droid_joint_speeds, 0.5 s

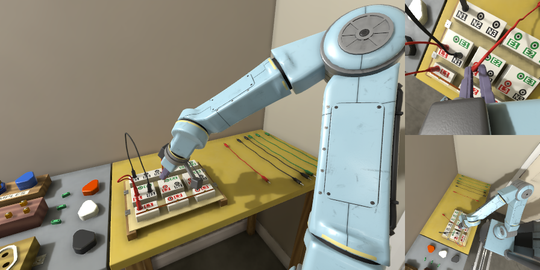R joints 59 29 89 130 -60 27 19, 467 133 98, 42 36 -83, 65 -76 0, 10. Torso joints 349. Camera 0 198 426, 84 -35 -41, -39 -92 -4

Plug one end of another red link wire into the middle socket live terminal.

[-0.16, -0.06, -0.25, 0.07, -0.08, -0.21, 0.17, 1.00, 0.000]
